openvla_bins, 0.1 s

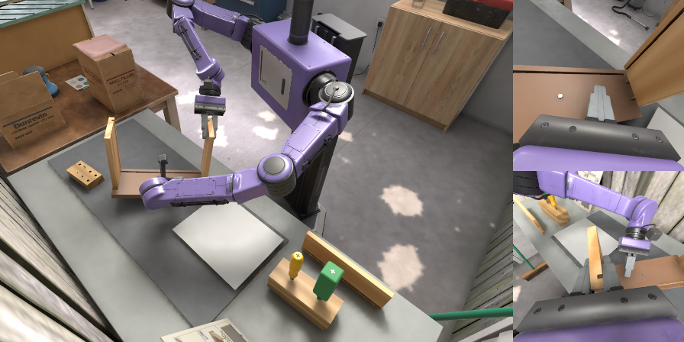R -150 -114 962, 1 99 -14, -96 -3 -28, 19. L -263 34 1041, 6 -13 99, 99 12 -4, 0. Base. Camera 1624, 4 -67 -74

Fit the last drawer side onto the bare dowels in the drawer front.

128 128 128 128 128 128 1 128 128 128 128 128 128 0 128 128 128
